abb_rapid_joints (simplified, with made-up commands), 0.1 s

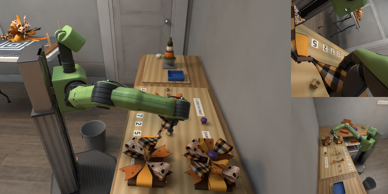R joints -27 125 75 83 28, 480 -390 967, 45 28 -85, -46 89 5, 46, tips 16 16 124, 24 78 125, 7 77 125, -10 42 56. Torso joints 498. Base. Camera 131 -1083 1593, 26 80 -54, 95 -31 0
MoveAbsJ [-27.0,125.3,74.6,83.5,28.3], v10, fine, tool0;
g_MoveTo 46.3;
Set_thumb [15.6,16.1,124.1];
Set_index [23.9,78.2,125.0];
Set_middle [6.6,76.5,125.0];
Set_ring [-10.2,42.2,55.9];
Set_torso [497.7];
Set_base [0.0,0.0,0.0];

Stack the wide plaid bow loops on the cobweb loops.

MoveAbsJ [-27.0,125.3,74.5,83.5,28.3], v300, fine, tool0;
g_MoveTo 31.6;
Set_thumb [16.0,27.1,122.4];
Set_index [23.5,71.3,124.4];
Set_middle [6.3,72.2,123.7];
Set_ring [-10.1,42.3,55.8];
Set_base [0.0,0.0,-5.2];
